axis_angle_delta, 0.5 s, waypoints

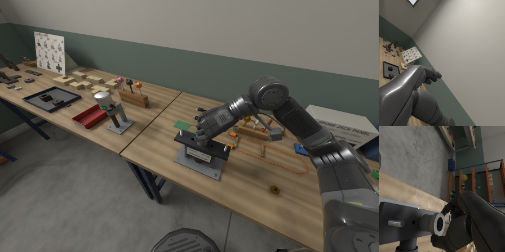R 396 -152 984, 49 17 -86, -35 94 -1, 27, tips 14 17 124, 14 73 125, 6 45 62, -10 43 56, -22 42 51. L 333 184 1341, 71 -70 -8, -70 -68 -20, 96, tips 15 12 123, 21 -106 124, 4 -106 125, -13 -107 122, -28 -104 102. Base. Head -15 38. Camera 131 -22 1309, 69 -20 -70, -26 -97 3

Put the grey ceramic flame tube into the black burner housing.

right position: 0.0 0.1 -1.2; gripper: 1.1; thumb: 0.0 2.1 -0.4; index: 0.4 -2.0 -0.5; middle: 0.0 0.0 0.0; ring: 0.0 0.0 0.0; little: 0.0 0.0 0.0
left position: 0.0 0.0 0.0
base: 0.0 0.0 0.0
